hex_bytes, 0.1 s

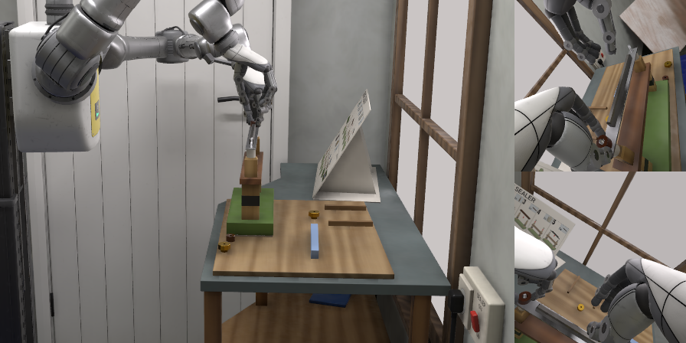R -4 291 1876, 1 99 13, 100 -1 0, 23, tips 15 31 134, 25 70 136, 6 70 135, -11 70 131. L -3 367 2003, 1 100 2, -65 0 76, 6, tips 16 -36 133, 17 -67 135, 7 -48 68, -11 -47 60. Camera 609, 0 25 97, 100 -1 0

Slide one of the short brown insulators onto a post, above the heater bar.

800800800800800800C77800800800800800800800800800800800800804805807800800800FFF800800800800800800800800800800800800
